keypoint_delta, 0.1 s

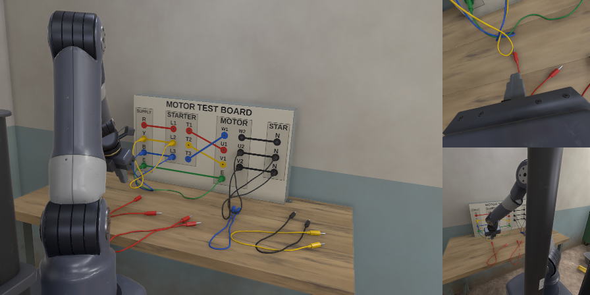R -293 398 1084, 17 86 48, 95 0 -33, 0. Base. Camera 503, 1 25 97, 100 -5 0

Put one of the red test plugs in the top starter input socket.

R502511496495501501504501498
